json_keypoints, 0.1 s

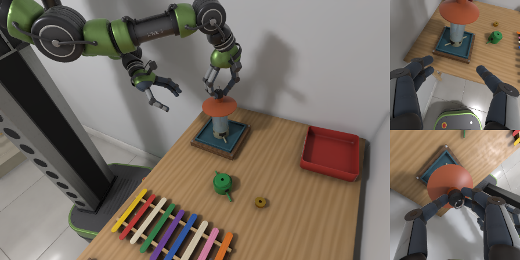R 678 42 206, -18 -13 -97, -79 -57 23, 22, tips 0 -19 144, 12 19 146, -12 20 146. L 495 64 154, 76 -8 -64, -11 -99 0, 82, tips 0 50 145, 12 -49 147, -12 -49 147. Base. Camera 786 -539 606, -25 69 -68, 97 23 -13
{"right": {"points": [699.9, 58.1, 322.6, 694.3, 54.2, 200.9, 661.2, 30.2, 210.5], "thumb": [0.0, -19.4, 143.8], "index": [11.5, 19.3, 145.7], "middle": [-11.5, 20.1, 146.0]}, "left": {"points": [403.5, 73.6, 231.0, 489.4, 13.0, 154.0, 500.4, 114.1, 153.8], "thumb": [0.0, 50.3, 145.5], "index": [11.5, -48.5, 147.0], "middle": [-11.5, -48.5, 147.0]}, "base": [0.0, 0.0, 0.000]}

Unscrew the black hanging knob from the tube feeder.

{"right": {"points": [695.7, 62.4, 323.8, 686.4, 52.6, 203.9, 668.9, 34.0, 209.6], "thumb": [0.0, 7.5, 130.3], "index": [11.5, -3.2, 136.7], "middle": [-11.5, -3.9, 136.1]}, "left": {"points": [403.1, 73.5, 231.1, 489.1, 12.9, 154.1, 500.1, 114.1, 154.0], "thumb": [0.0, 49.7, 145.2], "index": [11.5, -48.9, 147.0], "middle": [-11.5, -48.9, 147.0]}}
